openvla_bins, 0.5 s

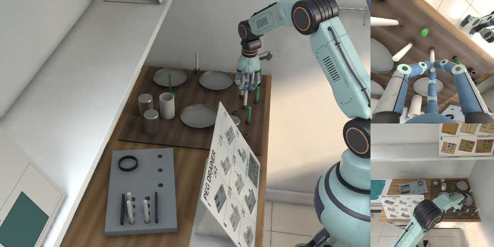R 241 -145 1787, 2 77 64, -13 64 -76, 6, tips 0 -11 146, 10 6 146, -10 6 145. Base. Camera 1148, -2 -77 -64

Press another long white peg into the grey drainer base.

101 128 91 128 127 128 0 128 130 127 126 127 126 131 126 126 128 128 128
